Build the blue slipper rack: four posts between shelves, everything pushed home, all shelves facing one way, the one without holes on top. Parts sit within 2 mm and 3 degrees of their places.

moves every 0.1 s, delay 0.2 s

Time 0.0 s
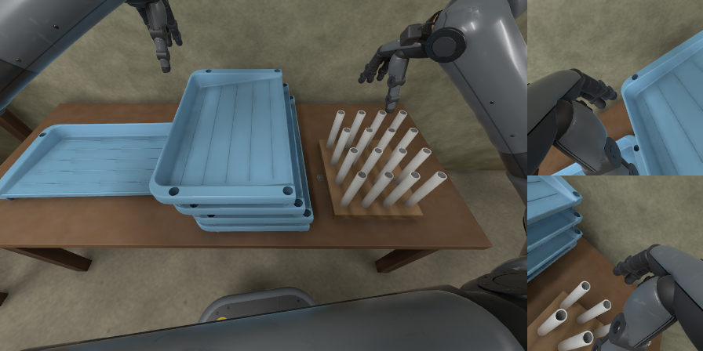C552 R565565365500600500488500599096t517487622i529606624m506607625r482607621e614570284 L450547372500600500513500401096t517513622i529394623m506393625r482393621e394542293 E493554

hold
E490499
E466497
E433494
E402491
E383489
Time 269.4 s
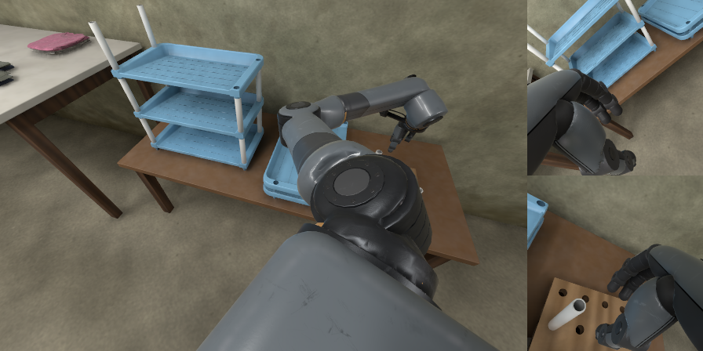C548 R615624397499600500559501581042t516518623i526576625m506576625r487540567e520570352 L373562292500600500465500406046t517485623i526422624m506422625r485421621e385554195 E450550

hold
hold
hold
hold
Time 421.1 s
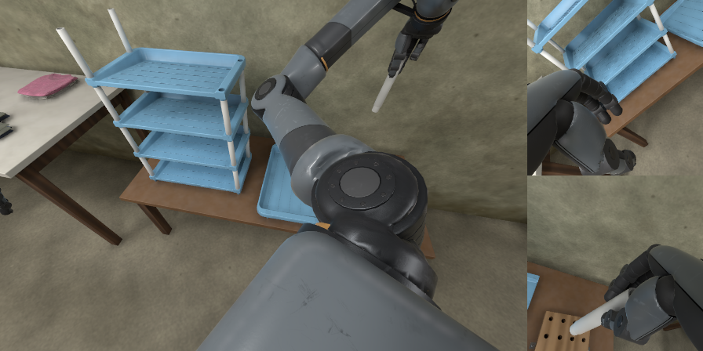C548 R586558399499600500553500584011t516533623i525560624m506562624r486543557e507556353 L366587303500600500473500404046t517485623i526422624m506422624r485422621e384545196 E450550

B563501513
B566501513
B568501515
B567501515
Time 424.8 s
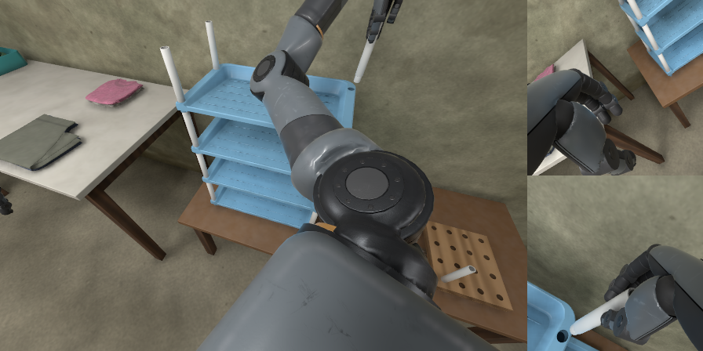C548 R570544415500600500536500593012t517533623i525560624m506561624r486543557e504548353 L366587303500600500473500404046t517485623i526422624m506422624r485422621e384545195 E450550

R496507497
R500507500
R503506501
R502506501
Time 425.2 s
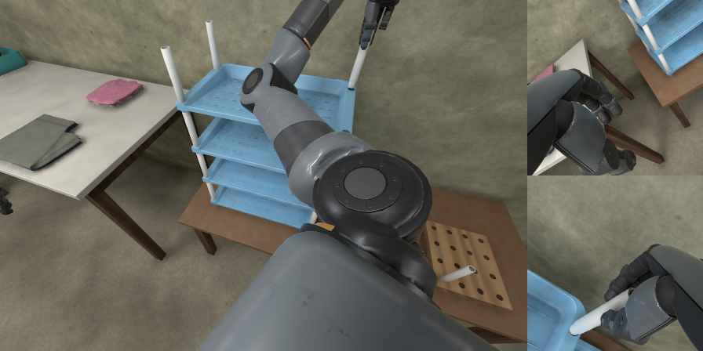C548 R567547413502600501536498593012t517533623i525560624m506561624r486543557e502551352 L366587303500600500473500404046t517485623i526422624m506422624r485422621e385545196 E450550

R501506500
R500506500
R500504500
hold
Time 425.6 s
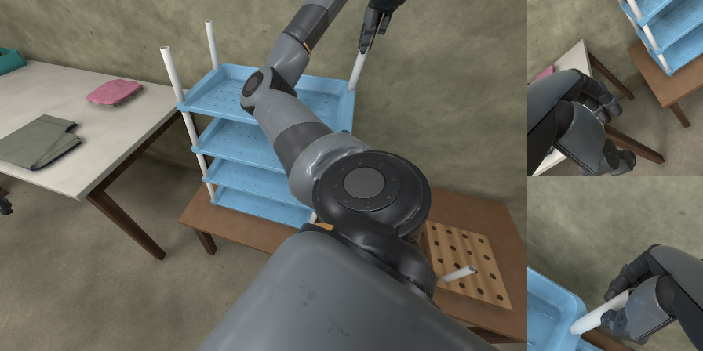C548 R568549413501600501536498593012t517533623i525560624m506561624r486543557e502553352 L366587303500600500473500404046t517485623i526422624m506422624r485422621e384545196 E450550

hold
hold
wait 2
R500499500
hold
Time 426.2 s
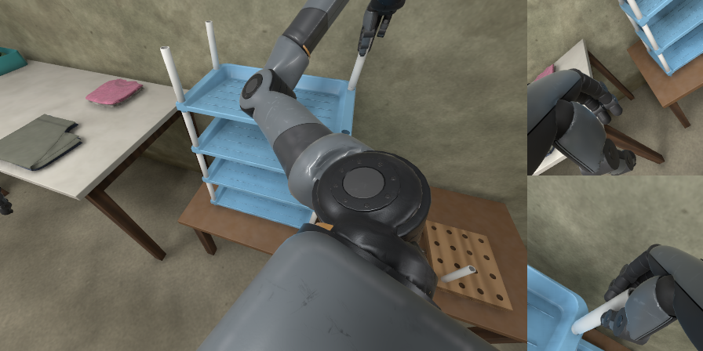C548 R568550413502600501536498593012t517533623i525560624m506561624r486543557e501553352 L366587303500600500473500404046t517485623i526422624m506422624r485422621e384545195 E450550

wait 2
R500502499t504526490i499485495m500485493
R499504499t500501500i500499500m500499500
R499505500t500499500i500501500m500501500
R500505500501500499500t500499500i500502500m500502500
R500508500503500499500t500499499i500502499m500502499
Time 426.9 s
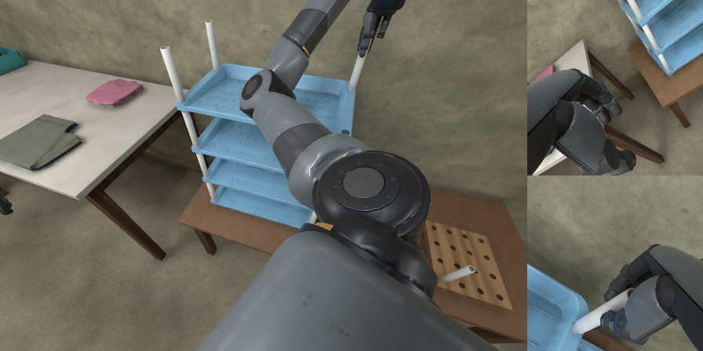C548 R567551413502600501536498593015t517530623i525561625m506562625r486543557e501554351 L366587303500600500473500404046t517485623i526422624m506422624r485422621e384545196 E450550

R500511500505500499500t500499499i500502499m500502499
R501515500507500498500t500492500i501508500m500508500r500499504
R501517500508500497500t500487500i501513500m500514500r500498506
R500516500507500498500t500489501m500510501r500498507e488514491
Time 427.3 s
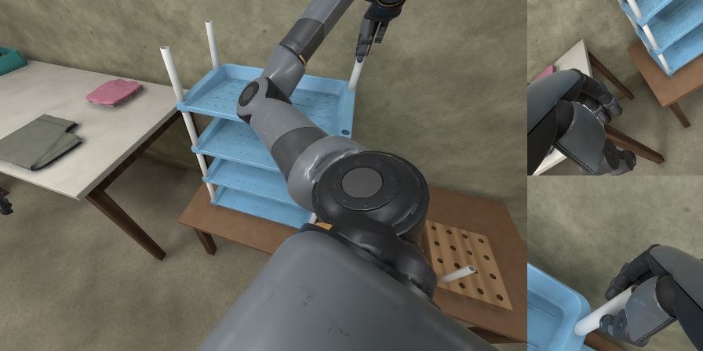C548 R567555413503600507536493593019t517529623i525564624m506565624r486543557e498559349 L366587303500600500473500404046t517485623i526422624m506422624r485422621e384545196 E450550

R500514499505500499500t500495500r500499505
R500514499503500499500r500499504
R500513499
R501515500
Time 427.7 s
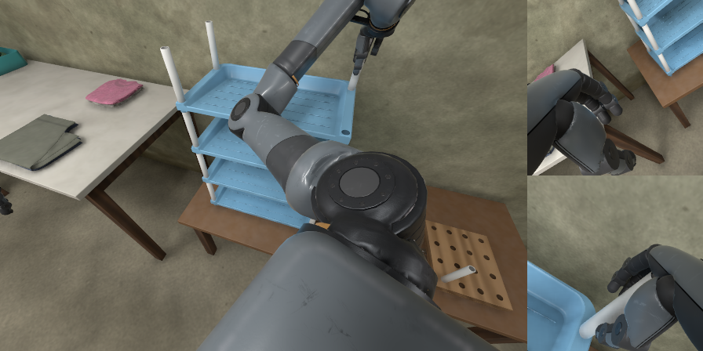C548 R568562414506599516535483592042t517518623i526576624m506577625r487541564e494565346 L366587303500600500473500404046t517485623i526422624m506422624r485422621e384545196 E450550

R501517502r500500501
R500517502498500501500
hold
hold
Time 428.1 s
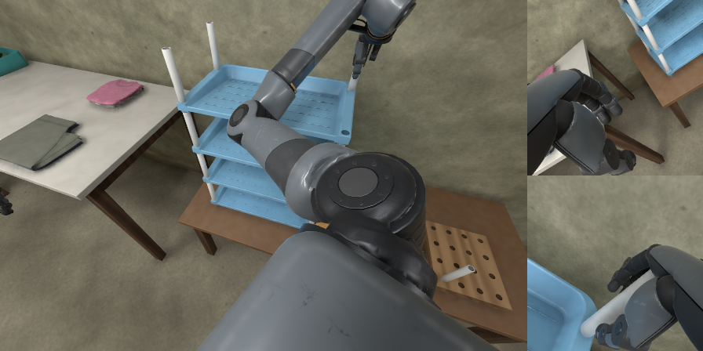C548 R568563414507598518536481591042t517518623i526576624m506577625r487540566e495566347 L366588303500600501473501404046t517485623i526422624m506422624r485422621e385545197 E450550

R500504502
R500489501
R501470501498500501500
R500453499496500501500
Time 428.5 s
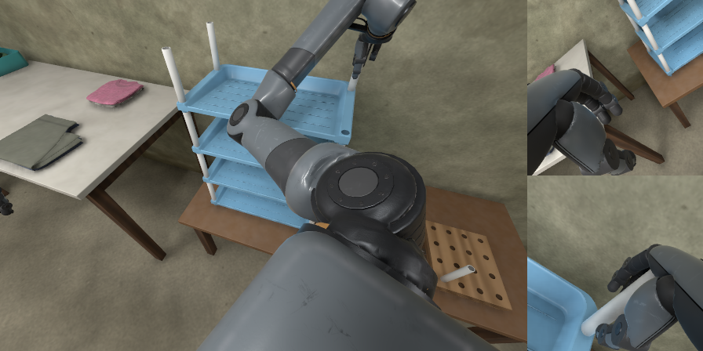C548 R568562413506599516536483592042t517518623i526576624m506577625r487540567e495564347 L366588303500600501473501404046t517485623i526422624m506422624r485422621e384545196 E450550

R499446498493500502500
R500446500492500502500
R501448501493500503500
R503450501494499504500
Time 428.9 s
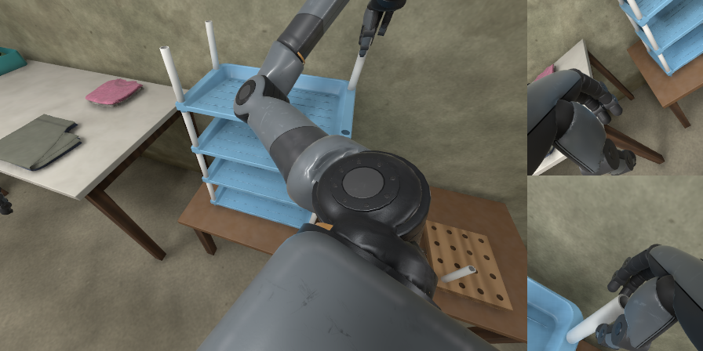C548 R567542413504600508536491593042t517518623i526576624m506577625r487540567e502548353 L366587303500600500473501404046t517485623i526422624m506422624r485422621e384545196 E450550

R506457496496497503500
R507467491499497501500e510466498
R504481493500498500500e502479497
hold
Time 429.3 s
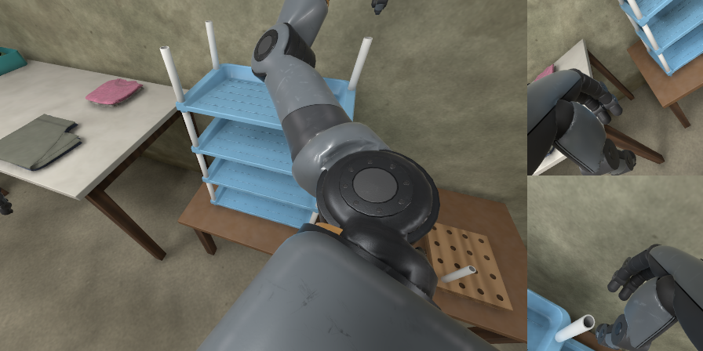C548 R569523411500600500534500594042t517518623i526576624m506577625r487540567e509530353 L366587303500600500473500404046t517485623i526422624m506422624r485422621e384545195 E450550

hold
hold
hold
hold
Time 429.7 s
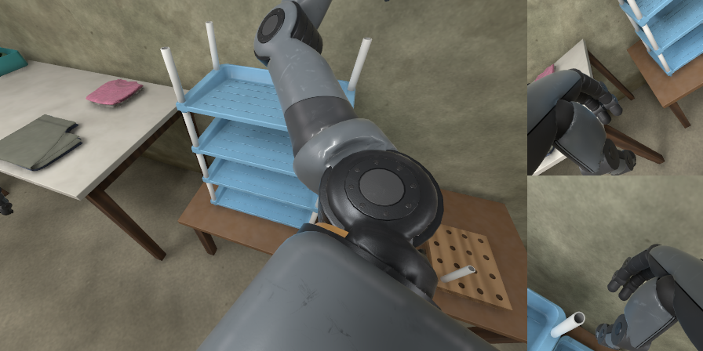C548 R569520411500600500533500594042t517518623i526576624m506577625r487540567e509529353 L366588303500600500473500404046t517485623i526422624m506422624r485422621e384545195 E450550

B497500499
B489500495
B478500490
B467501484
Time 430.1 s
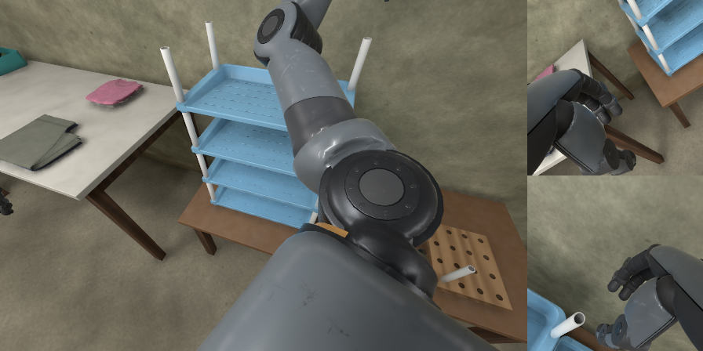C548 R569520411500600500533500594042t517518623i526576624m506577625r487540567e511529352 L366588303500600500473500404046t517485623i526422624m506422624r485422621e386545195 E450550

B457501479
R507499496 B448501476
L502498499 B442501475
B437502472
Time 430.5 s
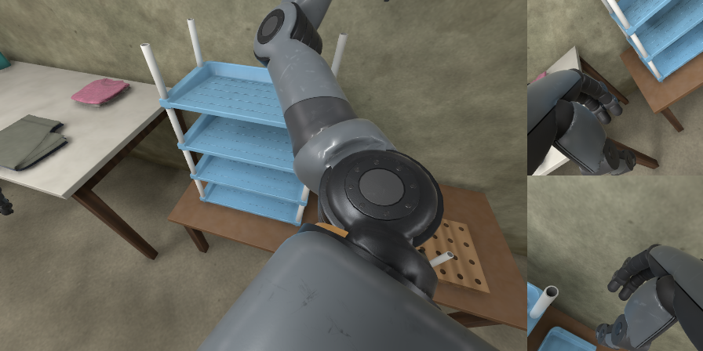C548 R570520411500600500533500594042t517518623i526576624m506577625r487540567e513529351 L366588303500600500473500404046t517485623i526422624m506422624r485422621e387545194 E450550

B434502471
B434502472
B436502473
L500500500 B440502474
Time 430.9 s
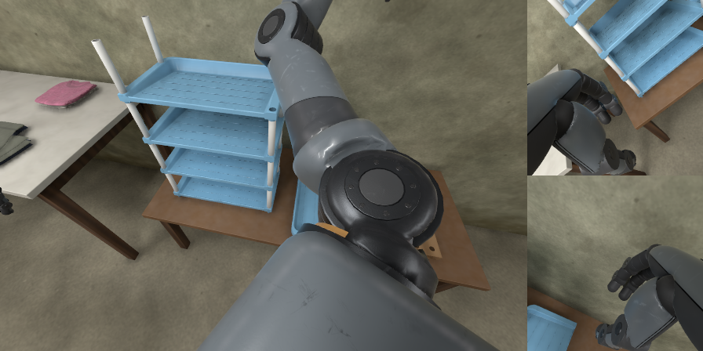C548 R570520410500600500533500594042t517518623i526576624m506577625r487540567e514529350 L366588303500600500473500404046t517485623i526422624m506422624r485422621e387545194 E450550

B445501477
B453501482
R496500501 L497502499 B463501485
L497502500 B474501488
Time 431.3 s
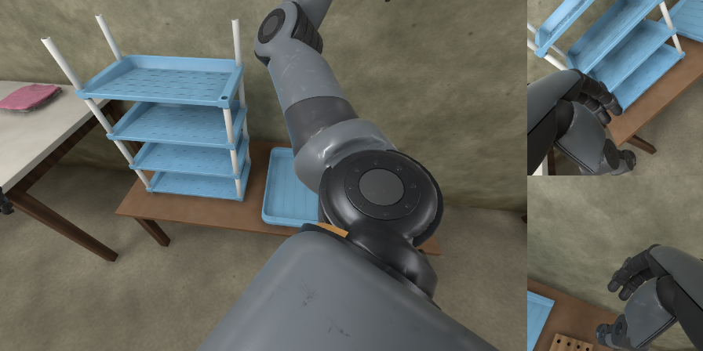C548 R570520411500600500533500594042t517518623i526576624m506577625r487540567e511529352 L366587303500600500473500404046t517485623i526422624m506422624r485422621e385545195 E450550

B485500494
hold
hold
hold
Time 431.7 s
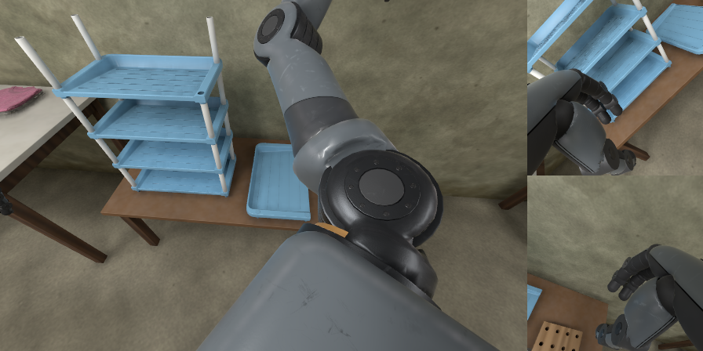C548 R569520411500600500533500595042t517518623i526576624m506577625r487540567e508529353 L365587303500600501473501404046t517485623i526422624m506422624r485422621e383545196 E450550

hold
hold
R509506487500499500500e494497498 B500500500
R515514477500498500500e488494495
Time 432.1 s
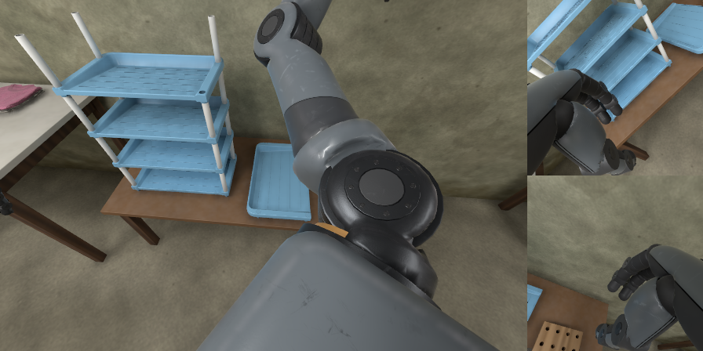C548 R569520411500600500533500595042t517518623i526576624m506577625r487540567e510529353 L366588303500600500473500404046t517485623i526422624m506422624r485422621e385545195 E450550

R517526472500498500500e487499496
R517536472500498500500e489511499
R516544477499498500500
R513549482499498500500
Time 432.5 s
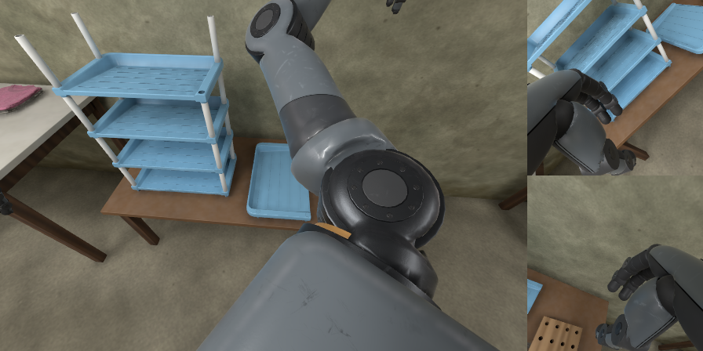C548 R575528401500600500530500595042t517518623i526576624m506577625r487540567e505530352 L366588303500600500473500404046t517485623i526422624m506422624r485422621e385545196 E450550

R510551486
R508551487499499500500
R507551488
R506552490500499499500
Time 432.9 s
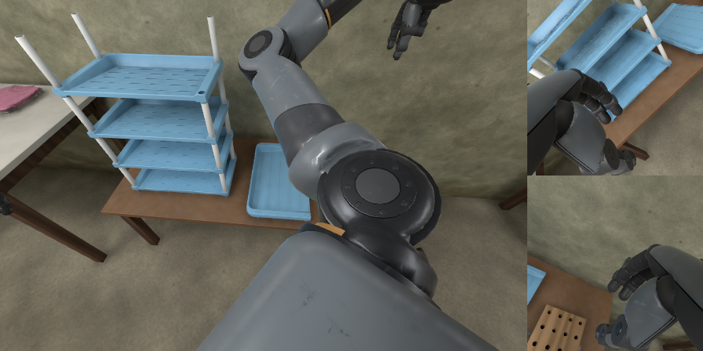C548 R580549393500600500528500596042t517518623i526576624m506577625r487540567e501541352 L366588303500600500473500404046t517485623i526422624m506422624r485422621e384545195 E450550

R505552492500499499500
R505552493500499500500
R504553494500499500500e495518496
R504553494499499500500e498524496
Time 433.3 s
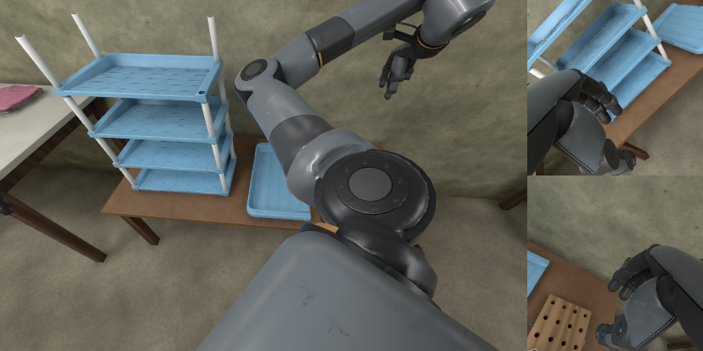C548 R583572390500600500526500596042t517518623i526576624m506577625r487540567e499551351 L366588303500600500473500404046t517485623i526422624m506422624r485422621e384545196 E450550

R503552494499499500500e499528495
R503552495500499500500e499526494
R503553496e499521494
R503554496500499500500e499520494
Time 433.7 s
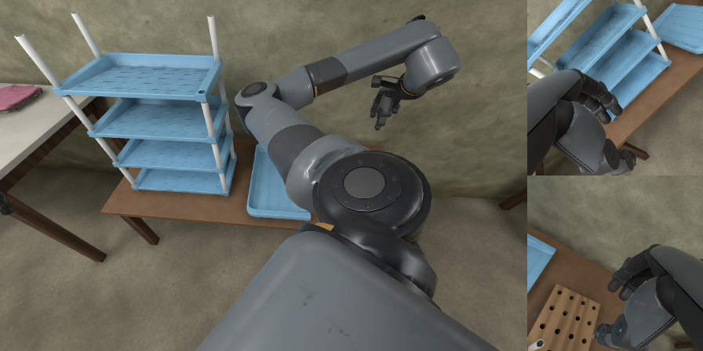C548 R585595387500600500525500597042t517518623i526576624m506577625r487540567e498561349 L366587303500600500473500404046t517485623i526422624m506422624r485422621e384545196 E450550

R502553496e500520494
R502552497e500521493
R501553497500499499500e502521493
R501553498e504520493
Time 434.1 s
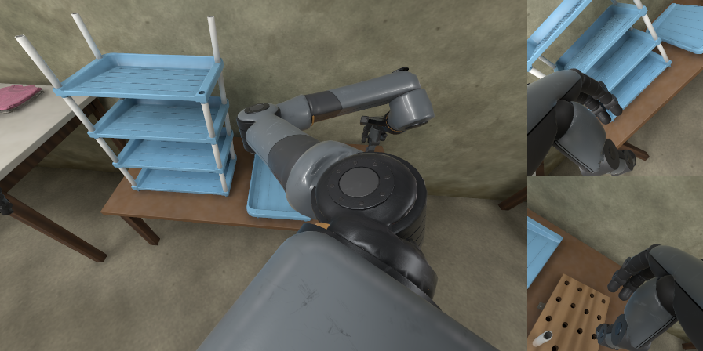C548 R585616386500600500524500597042t517518623i526576624m506577625r487540567e498568347 L366588303500600500473500404046t517485623i526422624m506422624r485422621e384545196 E450550

R501553498e507520493
R501553498
R501553498500499500500
R501552498
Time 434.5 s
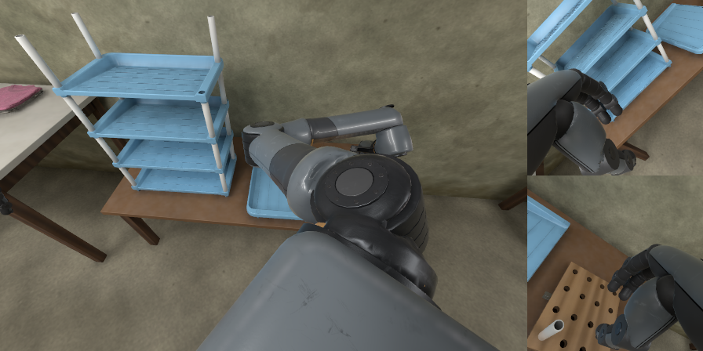C548 R586642385500600500523500597042t517518623i526576624m506577625r487540567e501579343 L366588303500600500473500404046t517485623i526422624m506422624r485422621e384545196 E450550

R500545498e509518492
R500536499e507517491
R500520500e504512492
Re501505496
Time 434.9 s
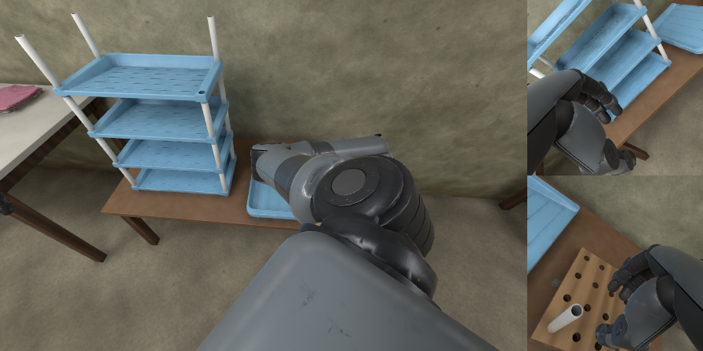C548 R586663384500600500522500598042t517518623i526576624m506577625r487540567e505588339 L366588303500600500473500404046t517485623i526422624m506422624r485422621e384545195 E450550

hold
hold
hold
hold
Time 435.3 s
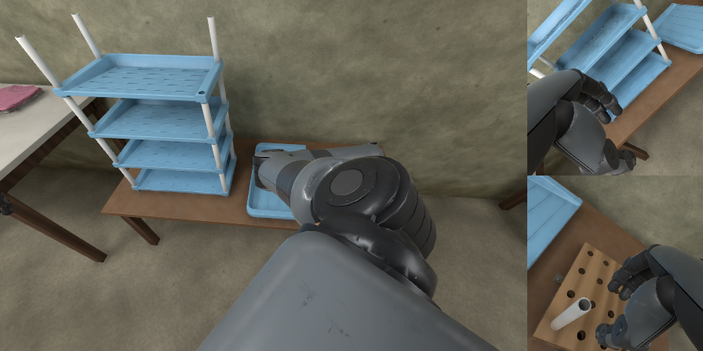C548 R586666384500600500522500598042t517518623i526576624m506577625r487540567e505590338 L366588303500600500473500404046t517485623i526422624m506422624r485422621e384545196 E450550

R493507503e496507493
R487515506e493513486
R486521506e495513487
R490524505e499513487
R495527502e504517485
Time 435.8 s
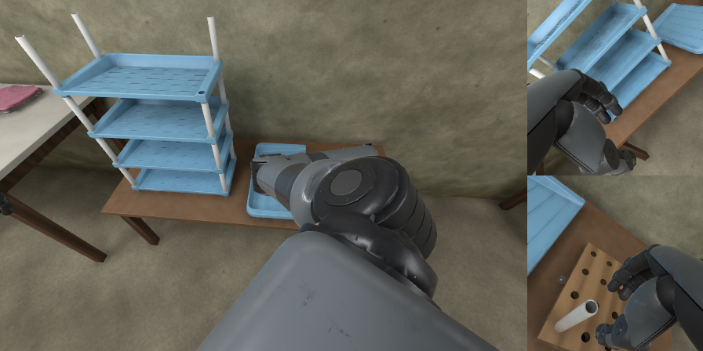C548 R583670386500600500522500598042t517518623i526576624m506577625r487540567e503594334 L366588303500600500473500404046t517485623i526422624m506422624r485422621e384545196 E450550

R498527500t500502501i500498501m500496500
R500525500t500507501i499493501m500491500
R500522500t500511500i499489500m500487499e508511491
R500514500t500512500i499487500m500488500e505509492
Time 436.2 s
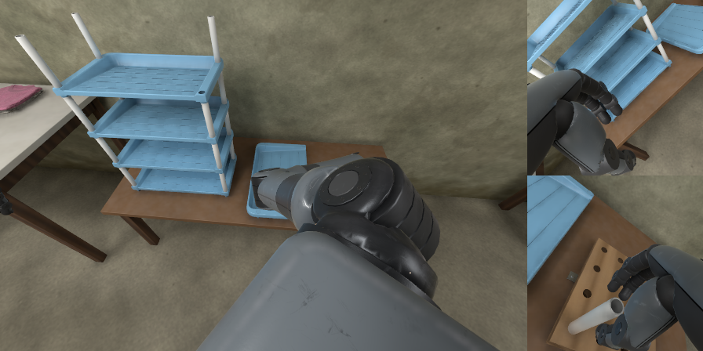C548 R581680386500600499522501598041t517518623i526576624m506576625r487540567e505599330 L366588303500600500473500404046t517485623i526422624m506422624r485422621e384545196 E450550

Rt500507500i499494500m500494500e501504496
Rt500503500i500495500m500497500
Rt501508498i500495499m500495498e500503495
Rt503526490i499486495m500487494r500500497
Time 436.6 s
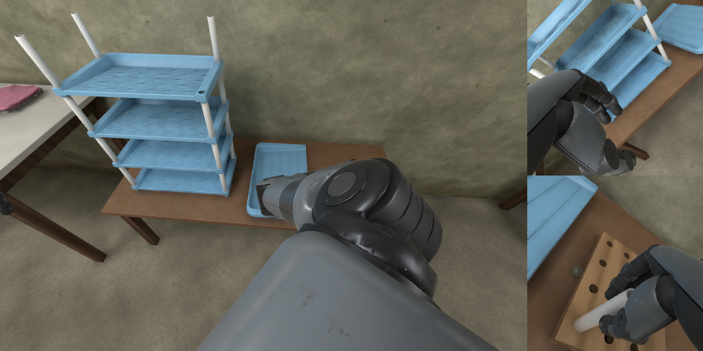C548 R581687387500600500522500598017t517529624i525564625m506563625r487540567e508602327 L366587303500600500473500404046t517485623i526422624m506422624r485422621e384545196 E450550

Rt505538481i498480491m500481490
Rt504531486i499483493m500484492r500500497
Rt503527488i499485494m500485493r500500497
Rt503524490i499486495m500486494r500500497
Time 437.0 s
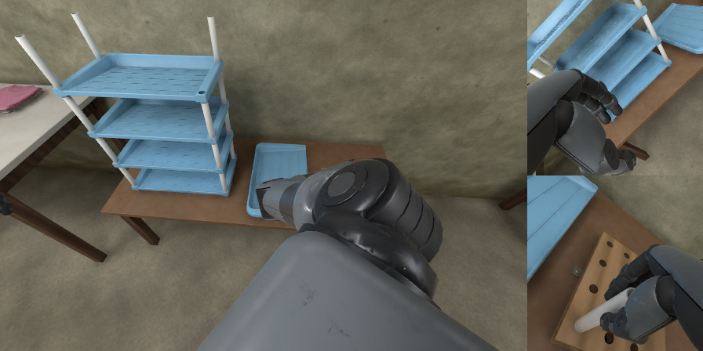C548 R581687387500600500522500598012t517533623i525562624m506561624r487540564e508603326 L366588303500600500473500404046t517485623i526422624m506422624r485422621e384545196 E450550

R500497500t502521492i499488496m500488495r500500497
R500488500t502519493i499490496m500490495r500500497
R500477500t502523491i499487495m500487494
R500465500t505538480i498479491m500480489r500501498
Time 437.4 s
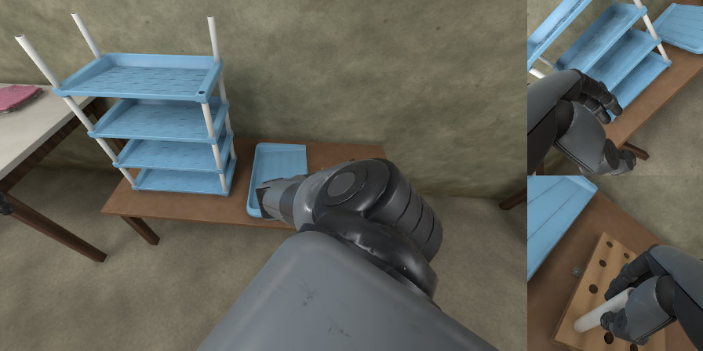C548 R581686387500600500522500598013t517532623i525562624m506561624r487540561e507602326 L366588303500600500473500404046t517485623i526422624m506422624r485422621e384545196 E450550

R500455500t507545472i498475488m500476486e486487508
R500449500t508547471i498473487m500474485r500501499e485484510
R500445500m500473485r500501499e487483511
R500444501i498472487r500501499e489483511
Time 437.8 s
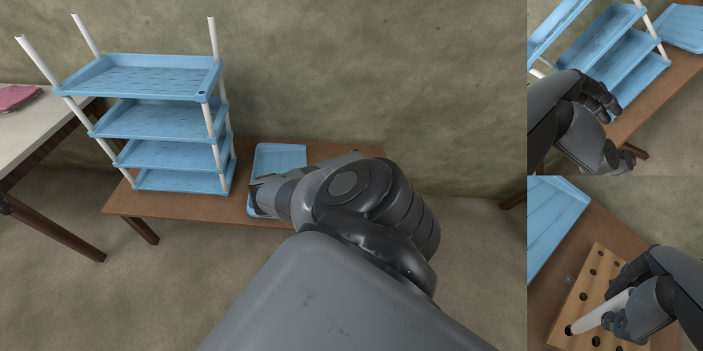C548 R581672387500600500522500598012t516533622i525561624m506561624r487541558e502599328 L366588303500600500473500404046t517485623i526422624m506422624r485422621e384545196 E450550

R500444500e492483511
R499444500500499501500e494483512
R498444501500497501500e497483513
R496444503500495500500e499483513
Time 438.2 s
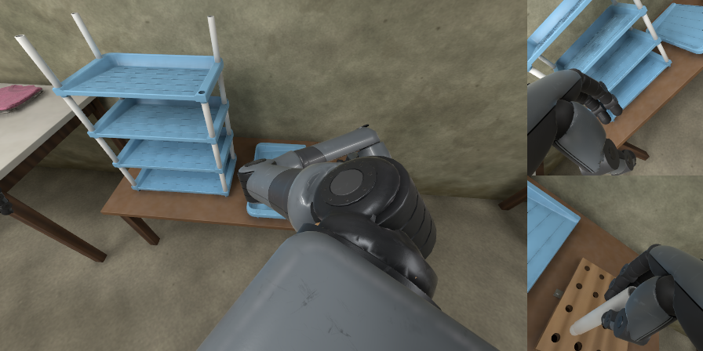C548 R581648387500600500522500598012t516533622i525561624m506561625r487542557e497592332 L366588303500600500473500404046t517485623i526422624m506422624r485422621e384545196 E450550

R494444504500493500500e501483513
R491445504500491500500e502483513
R487446505499489500500e502483512
R482447505499489501500e500481511
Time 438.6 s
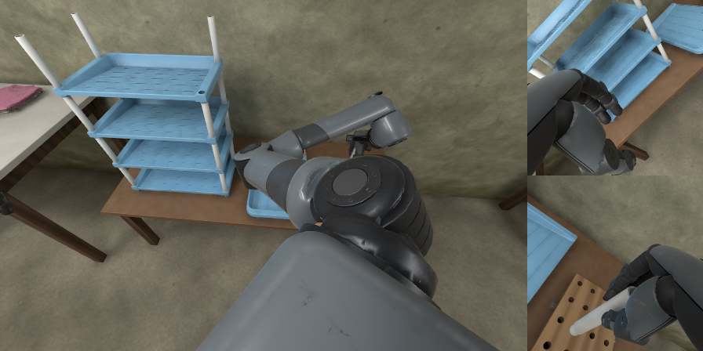C548 R578621388500600500514500599012t516533622i525561624m506561625r487542557e496583339 L366588303500600500473500404046t517485623i526422624m506422624r485422621e384545196 E450550

R479448505500489501500e498480510
R475451506500488500500e496480508
R471453507500488500500e493478506
R467455508500488501500e483466505
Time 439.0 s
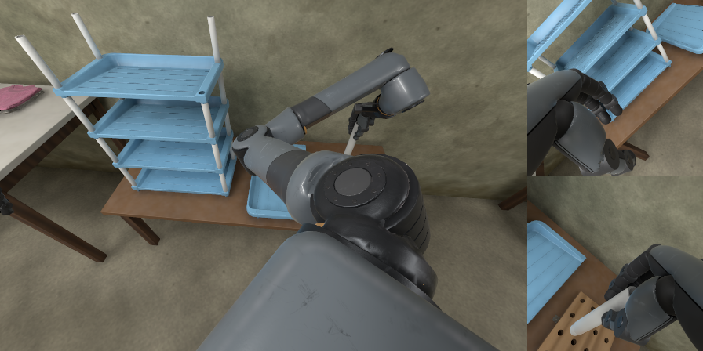C548 R570598390500600500497500600012t516533622i525561624m506561625r487542557e495574343 L366588303500600500473500404046t517485623i526422624m506422624r485422621e384545196 E450550

R464458509500488501500e477452503
R460462509500488500500e472446496
R457465510500487500500m500473484r500501499e470447489
R454468510500488500500e472450483
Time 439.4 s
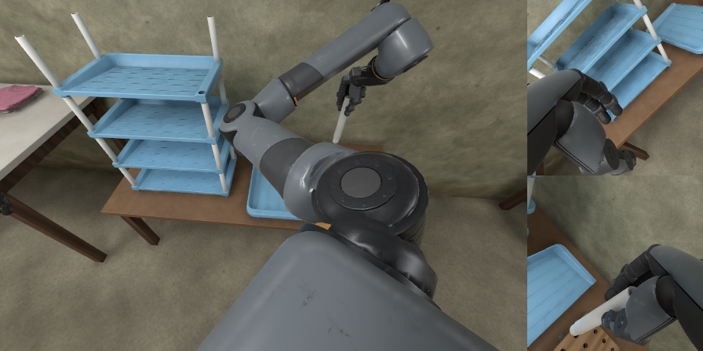C548 R556579393500600500479500598012t516533622i525561624m506561625r487542557e486556343 L366588303500600500473500404046t517485623i526422624m506422624r485422621e384545196 E450550

R452472511500488500500e477466482
R450477512500488500500e480482481
R449481512500489501500e483493483
R448484512500490501500e484494482
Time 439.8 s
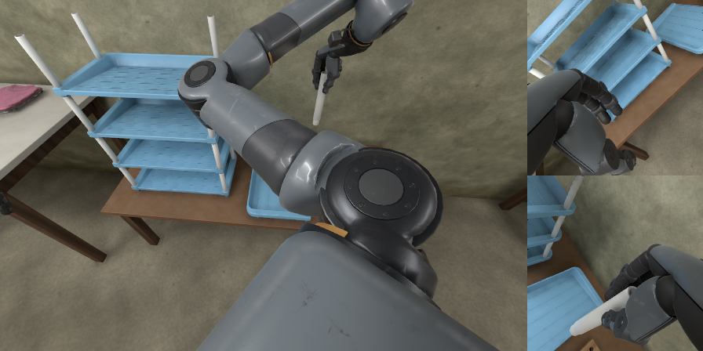C548 R535566398500600500461500592012t516533622i525561624m506561625r486543556e475541335 L366587303500600500473500404046t517485623i526422624m506422624r485422621e384545196 E450550

R447487512500490500500
R446489512500490500500
R445490512500490501500
R446494512500490501500
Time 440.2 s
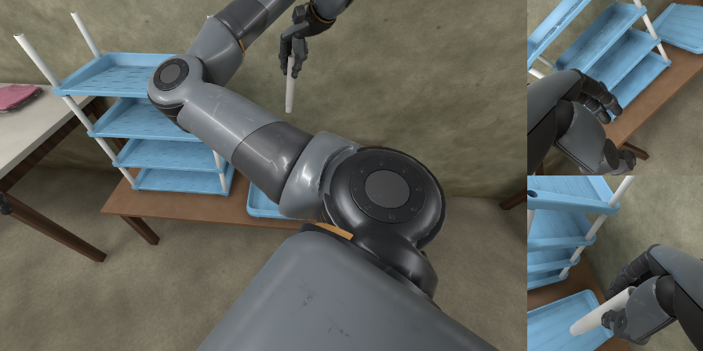C548 R512558403500600500448500585012t516533622i525561624m506561625r486543556e469538328 L366587303500600500473500404046t517485623i526422624m506422624r485422621e384545196 E450550

R448492512500490500500
R454479510500488500500e498484495
R461465507501485501500
R464460504501483501500
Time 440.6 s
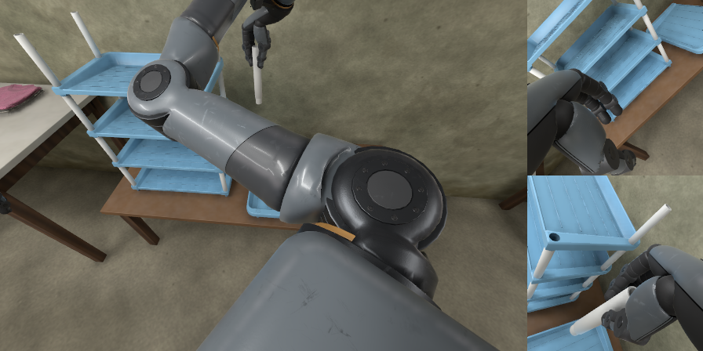C548 R489555408501600499435501576012t516533622i525561624m506561625r486543556e466536324 L366587303500600500473500404046t517485623i526422624m506422624r485422621e384544195 E450550

R462462504500482501500
R456468505500482501500t509546472m500472483
R451477506500483501500
R448489506501484501500
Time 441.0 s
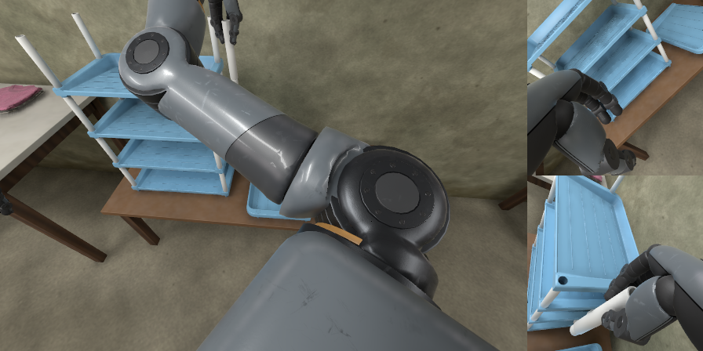C548 R472539410500600499418501557012t516533622i525561624m506561625r486543556e470526326 L366588303500600500473500404046t517485623i526422624m506422624r485422621e384545196 E450550

R451500505501486501500
R468517503500491500500
R487529502
R497523501e493510496
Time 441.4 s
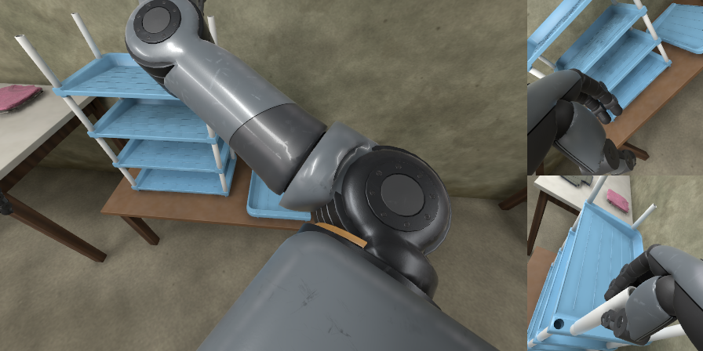C548 R452536412500600500407501537012t517533622i525561624m506561625r486543556e473523329 L366588303500600500473500404046t517485623i526422624m506422624r485422621e384545196 E450550

R501509501501500501500
hold
R501499499
R501500499
